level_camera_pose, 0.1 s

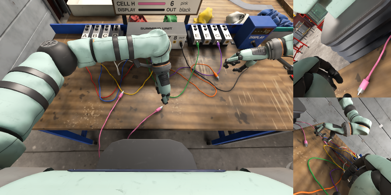R 319 383 318, -29 96 4, -94 -30 14, 14, tips 14 21 91, 14 58 92, 5 36 62. L 57 453 233, -1 100 0, -36 0 93, 13, tips 14 -21 90, 14 -57 92, 5 -36 62. Base. Head 0 57. Camera 526, 0 89 45, 100 0 0
R580596330471596504406470514014t500500500i500500500m500500500 L514613308499600500464500593013t500500500i500500500m500500500 B500500500 E500500

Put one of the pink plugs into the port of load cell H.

Rm500500499 L516613307500600500467500594013m500500499
